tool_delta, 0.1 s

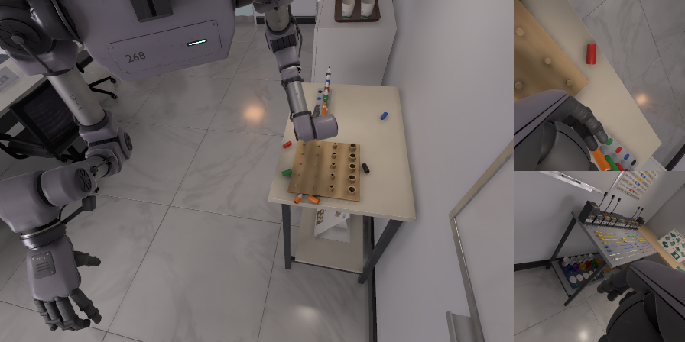R -385 541 166, 0 100 0, 28 0 -96, 96, tips 15 -12 123, 26 105 124, 5 106 125, -16 106 122, -40 102 103. L 155 704 852, 20 3 98, 25 -97 -2, 31, tips 15 -23 124, 23 -70 125, 5 -70 125, -11 -40 66, -27 -37 59. Base. Camera 849, -8 77 63, 100 10 0

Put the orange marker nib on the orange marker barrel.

R500500500 L497488463516480534501t500500500i500500500m500500500r500500500l500499499 B500500500
